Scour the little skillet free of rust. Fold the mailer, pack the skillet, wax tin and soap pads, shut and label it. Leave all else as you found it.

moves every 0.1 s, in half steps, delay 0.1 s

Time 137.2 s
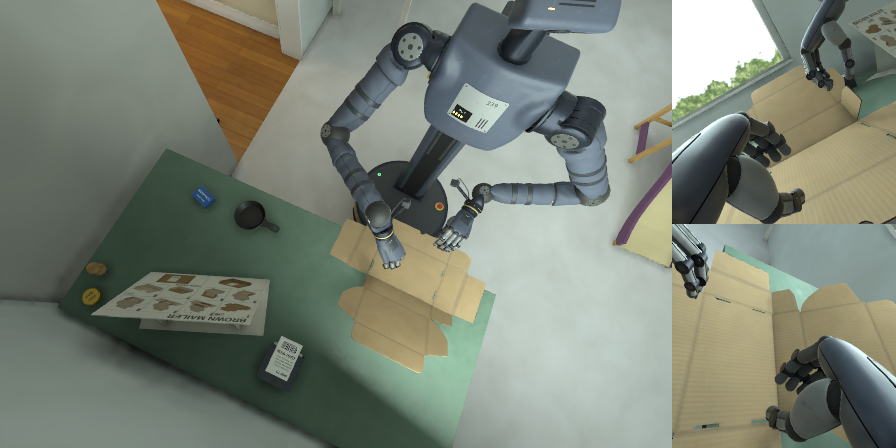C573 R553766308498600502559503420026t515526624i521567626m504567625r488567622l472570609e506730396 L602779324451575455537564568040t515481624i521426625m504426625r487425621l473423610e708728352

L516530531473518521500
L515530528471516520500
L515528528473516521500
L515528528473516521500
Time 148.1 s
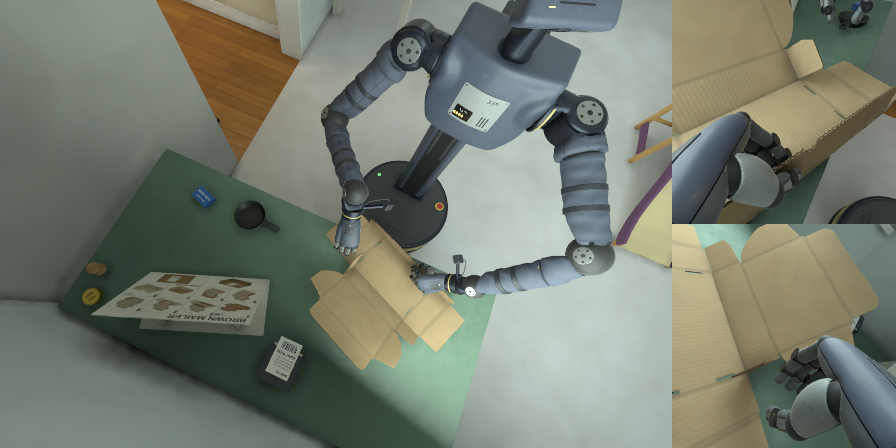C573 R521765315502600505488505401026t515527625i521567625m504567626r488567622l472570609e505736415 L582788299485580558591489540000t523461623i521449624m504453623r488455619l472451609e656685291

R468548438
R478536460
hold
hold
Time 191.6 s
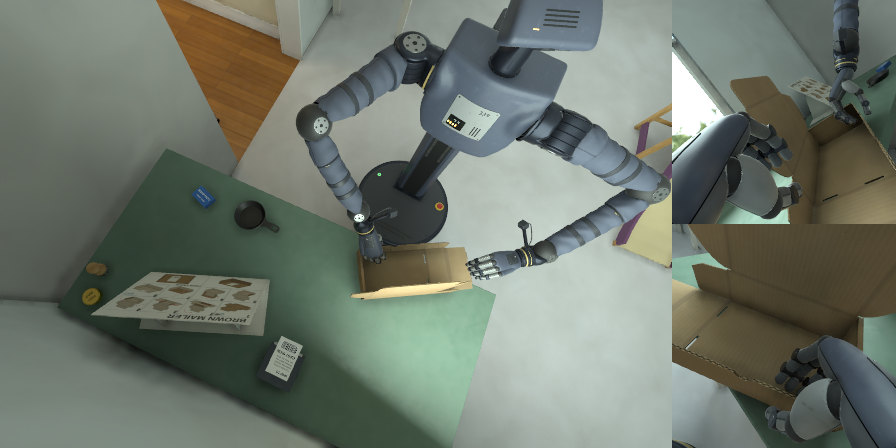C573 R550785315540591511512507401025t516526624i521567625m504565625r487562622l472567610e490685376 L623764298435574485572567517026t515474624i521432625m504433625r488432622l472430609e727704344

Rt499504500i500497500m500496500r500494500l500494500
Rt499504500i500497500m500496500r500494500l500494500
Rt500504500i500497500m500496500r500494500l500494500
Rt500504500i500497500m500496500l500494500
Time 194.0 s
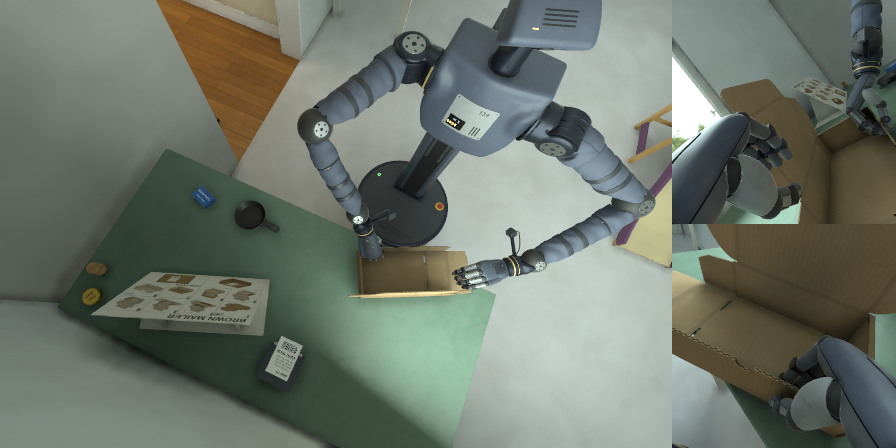C573 R551789315540591510512505401000t516539624i521551624m502550624r488550620l473548609e490690376 L609759289435574485572567517026t515474624i521432625m504433625r488432622l472430609e720711336

L569546491e519486526
L575564497501502498500e515498528
L563576490e502516515
L546586475500504496500e487534501
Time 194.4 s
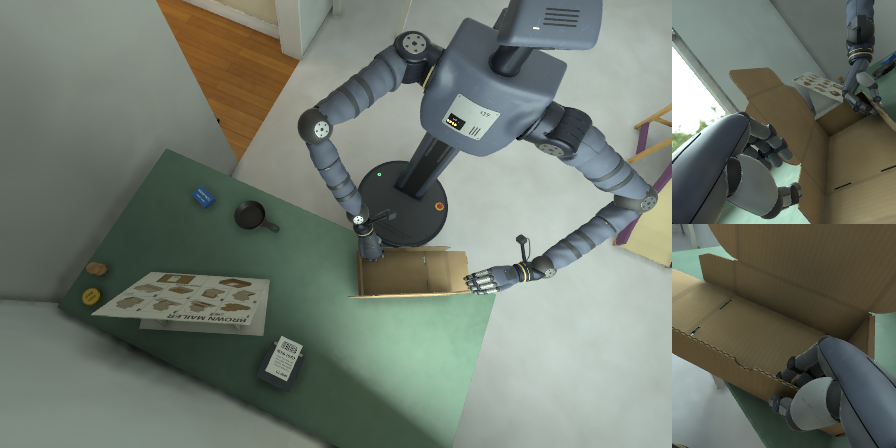C573 R550790315540591510512505401000t517539624i522551624m502550624r488550620l473548609e490690376 L623769287435574485573567516026t515474624i521432625m504433625r488432622l472430609e722710339

L533592466501504494500e474546493
L520576453502504497500
L506552445
L477528450
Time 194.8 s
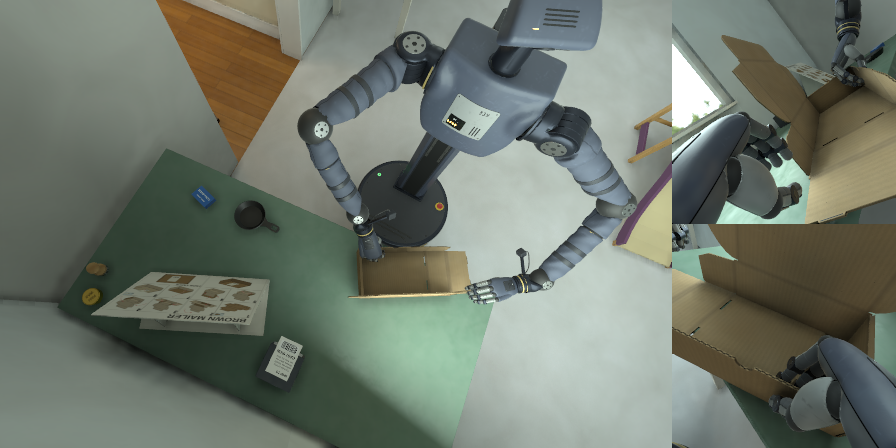C573 R550790315540591510512505401000t517539624i522551624m502550624r488550620l473548609e490690376 L630786279436576488574565515026t515474624i521432625m504433625r488432622l472430609e717720338

L449512468499500497500
L444502496499498497500
L451500521501496498500
L460502548501494498500
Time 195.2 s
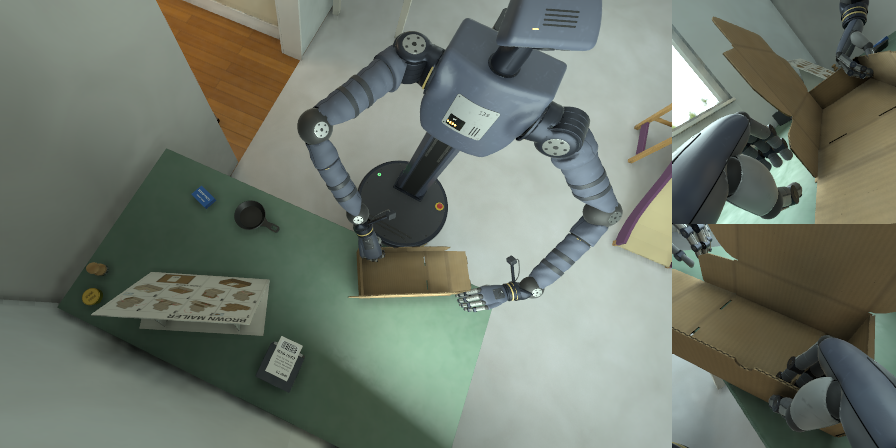C573 R550790315540591510512505401000t517539624i522551624m502550624r488550620l474548609e490690376 L620787275437576487575565515026t515474624i520433625m504433625r488432622l472430609e710726333

L466500566500490500500i501500500
L459500569500484500500
L449502563500482500500
L440502550500476500500
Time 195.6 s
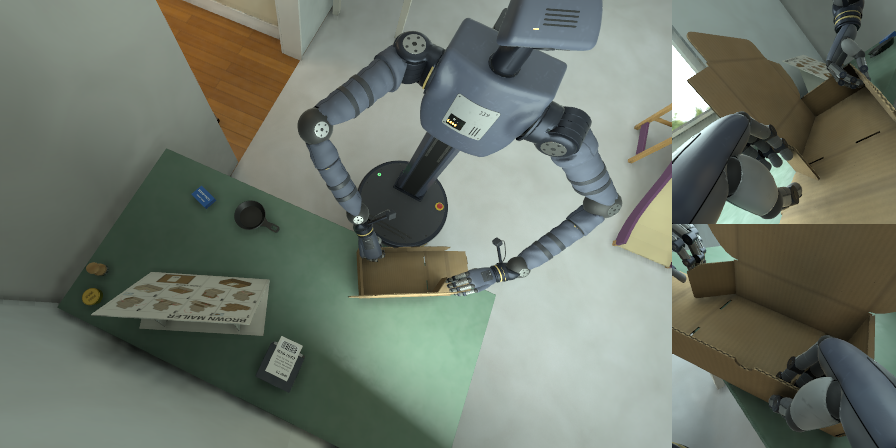C573 R550790315540591510512505401000t517539624i522551624m502550624r488550620l474548609e490690376 L612787289439577481573564522026t515474624i521433625m504433625r488432622l472430609e713728341

L439502537500472500500
L439502526500468500500
L440504517500464500500
L441504503500464500500
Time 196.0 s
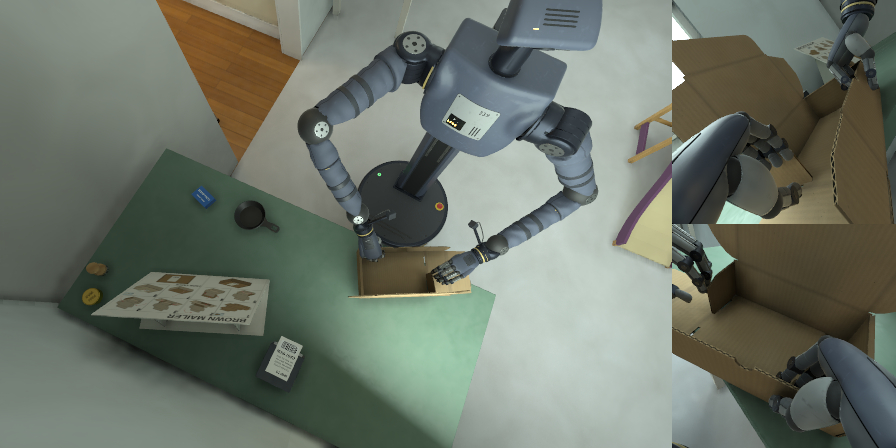C573 R550790315540591510512505401000t517539624i522551624m502550624r488550620l474548609e490690376 L599786296444577468567564538026t515474624i521433625m504433625r488432622l472430609e708740356

L441504492500464500500
L444506479500464500500i500499501
L449506473500464500500
L455506463500464500500m501499501
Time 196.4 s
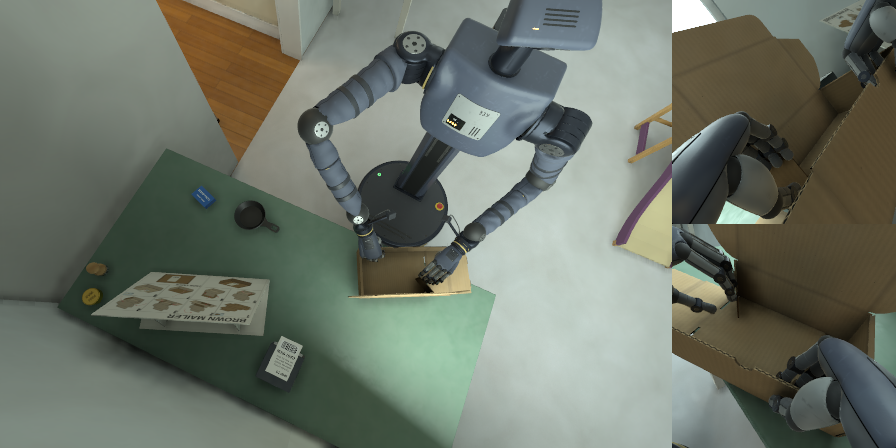C573 R550790315540591510512505401000t517539624i522551624m502550624r488550620l474548609e490690376 L588787294454577455554564554026t515474624i521432626m504433625r488432622l472430609e689756374

L463506458500464500500i500501499
L476506471500476500500
hold
hold
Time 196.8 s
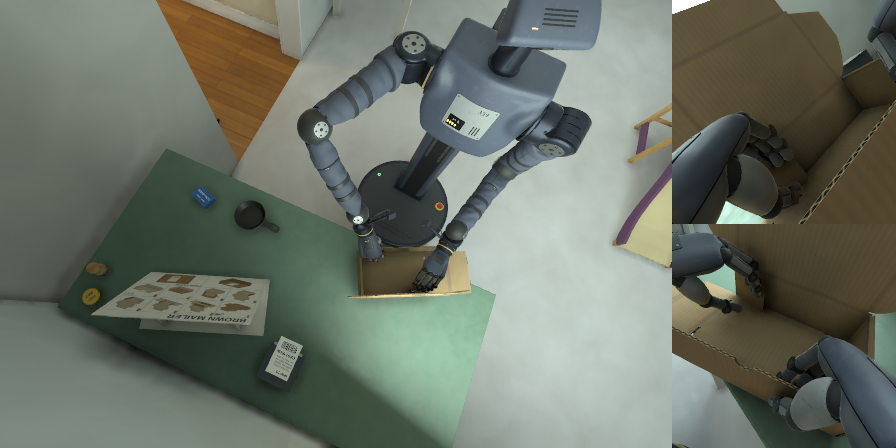C573 R550790315540591510512505401000t517539624i522551624m502550624r488550620l474548609e490690376 L582787287465576446541564564026t515474624i521433625m505432626r488432622l472430609e663762387

Lm499500500
Lr499500500
hold
L498506496
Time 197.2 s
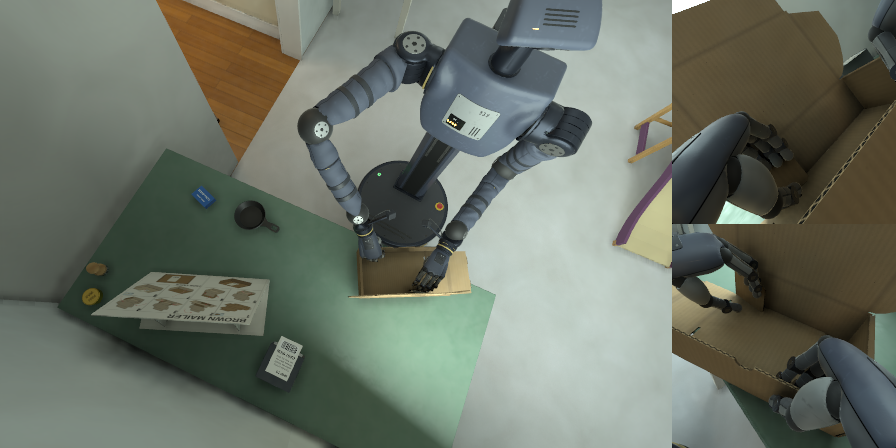C573 R550790315540591510512505401000t517539624i522551624m502550624r488550620l474548609e490690376 L582787287465576446541565564026t515474624i521433625m504432626r488433622l472430609e663762387

L497506493r500499500
L497506493
hold
hold
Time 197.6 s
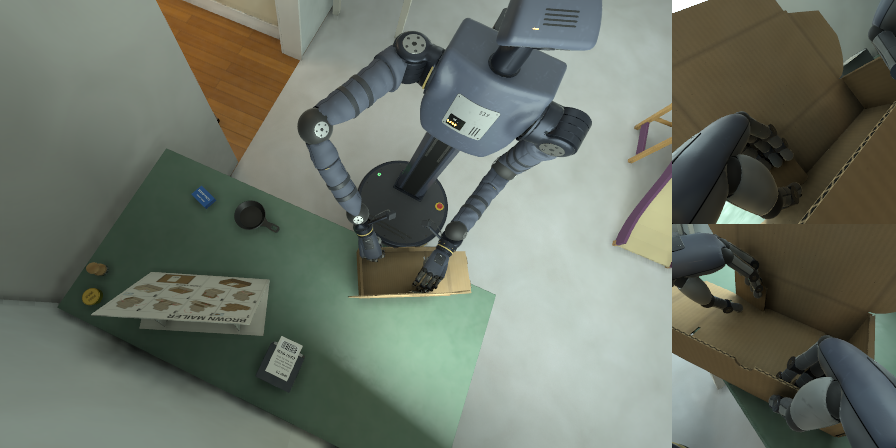C573 R550790315540591510512505401000t517539624i522551624m502550624r488550620l474548609e490690376 L582787287465576446541565564026t515474624i521433625m504432626r487432622l472430609e662763387

L509504512500516500500
L519504526500532500500
L529504530501538498500
L532502527501538498500
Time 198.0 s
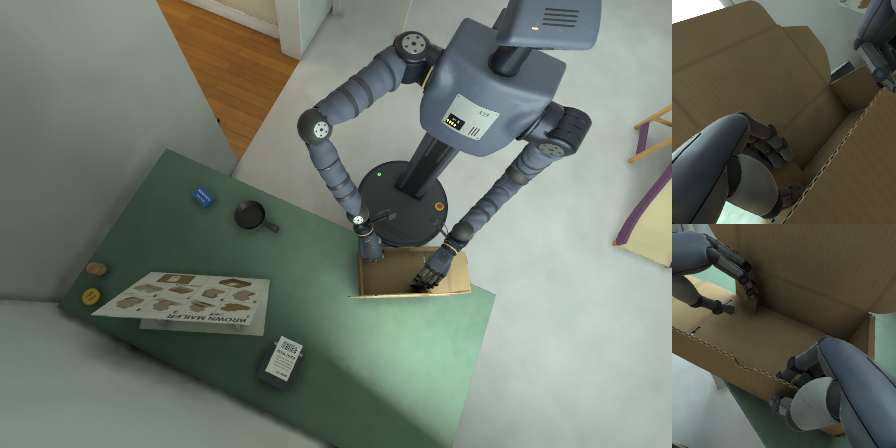C573 R550790315540591510512505401000t517539624i522551624m502550624r488550620l474548609e490690376 L584787291457576451550565557026t515474624i521433625m504432626r487432622l472430609e674761381

L543504515502540501500
L556504502502540501500
L564504493503538499500
L567504495502534497500
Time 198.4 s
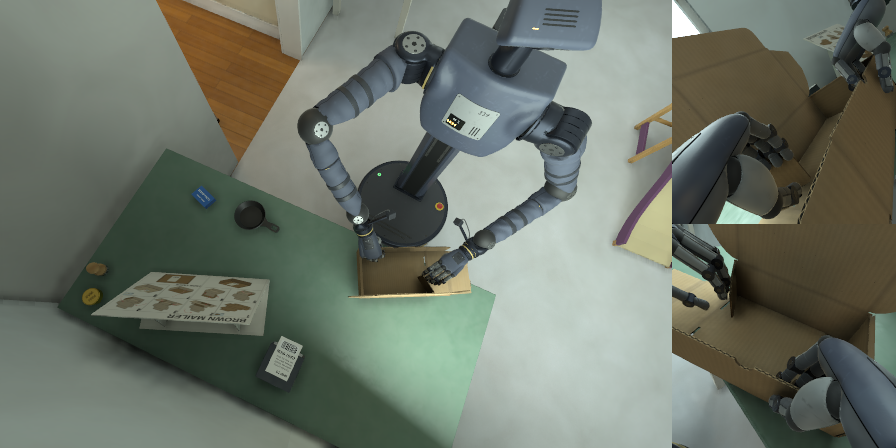C573 R550790315540591510512505401000t517539624i522551624m502550624r488550620l474548609e490690376 L594787295445576465565565540026t515474624i521433625m504432626r487432622l472430609e699749362

L574498513507522488500
L579494533512508477500
L582492546515498469500
L577492555516494467500
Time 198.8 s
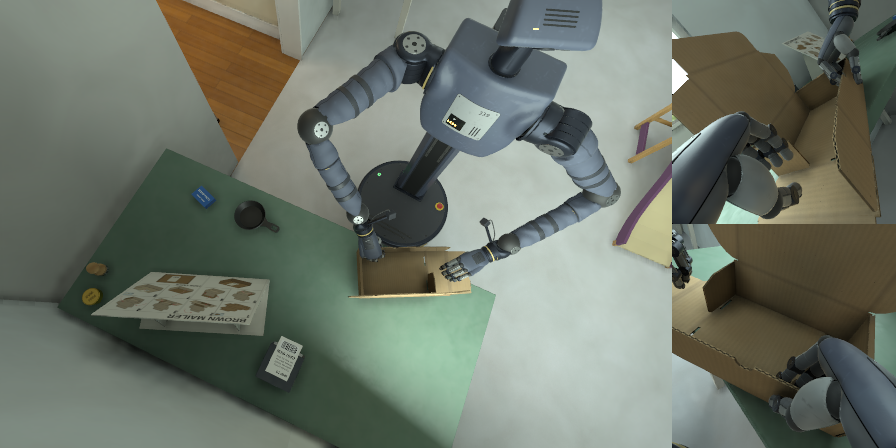C573 R550790315540591510512505401000t517539624i522551624m502550624r488550620l474548609e490690376 L611785300451584477577554535026t515474624i521433625m504432626r487432622l472430609e716730351

L554496569513488475500
L529504582509484482500e526484568
L509510595507478488500e508518604
L489510597504476493500
